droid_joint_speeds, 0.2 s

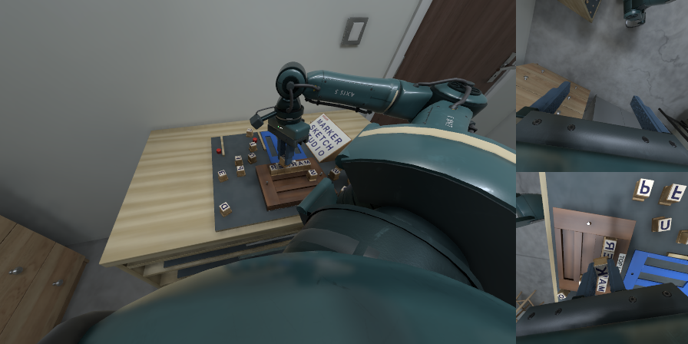R joints 102 94 -96 127 -84 98 -45, 294 -390 99, -7 2 -100, 97 -21 -7, 21. L joints 100 89 -85 114 -84 102 -82, 349 430 147, 1 -1 -100, -95 30 -1, 110. Torso joints 365. Base. Head -46 46. Camera 85 -58 434, 48 -50 -72, -72 -69 0

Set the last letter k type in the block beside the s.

[0.42, 0.84, -0.36, 0.33, -0.07, 0.19, 0.75, 1.00, -0.01, 0.00, -0.01, 0.00, -0.01, -0.01, 0.00, 0.00, 0.004, 0.000, 0.000, 0.00, 0.00, 0.00]
